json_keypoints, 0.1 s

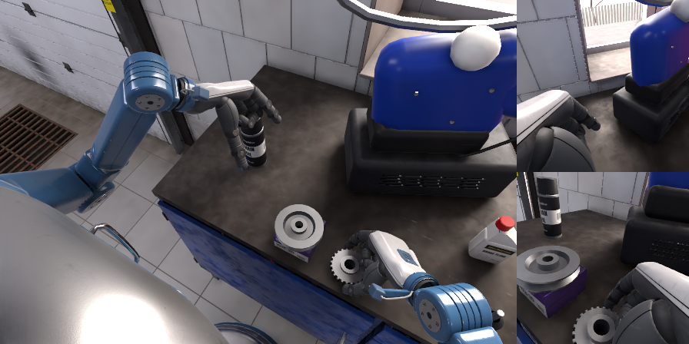R 462 -213 894, -16 44 -88, 94 35 0, 56, tips 21 15 177, 21 124 178, 9 62 106, -14 57 94, -31 55 85. L 556 78 1119, 1 -48 -88, -100 0 -1, 94, tips 21 12 176, 21 -144 178, 9 -62 105, -14 -57 94, -30 -55 85. Camera 156 -217 1673, 46 36 -81, 52 -85 -9
{"right": {"points": [481.9, -265.3, 999.7, 426.5, -226.0, 893.7, 498.1, -199.6, 893.5], "thumb": [21.5, 15.3, 176.5], "index": [21.1, 123.8, 178.0], "middle": [9.2, 61.9, 105.7], "ring": [-14.1, 57.0, 93.9], "little": [-30.6, 55.4, 84.6]}, "left": {"points": [555.5, 135.7, 1224.2, 499.4, 78.5, 1118.4, 613.0, 78.4, 1119.1], "thumb": [21.5, 11.8, 176.4], "index": [21.1, -143.8, 177.6], "middle": [9.2, -62.2, 105.4], "ring": [-14.0, -57.1, 93.8], "little": [-30.0, -55.2, 84.7]}}

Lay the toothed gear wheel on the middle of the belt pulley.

{"right": {"points": [481.8, -265.3, 999.6, 435.2, -222.7, 893.6, 489.3, -202.8, 893.4], "thumb": [22.5, 44.3, 173.5], "index": [23.1, 94.9, 176.0], "middle": [9.2, 60.9, 100.7], "ring": [-14.1, 57.0, 89.9], "little": [-29.6, 56.4, 80.6]}, "left": {"points": [555.9, 135.6, 1224.0, 500.0, 78.4, 1118.2, 613.2, 78.3, 1118.9], "thumb": [21.4, 11.6, 176.9], "index": [21.1, -143.4, 177.3], "middle": [9.3, -62.2, 105.6], "ring": [-14.0, -57.2, 93.9], "little": [-30.0, -55.7, 84.1]}}
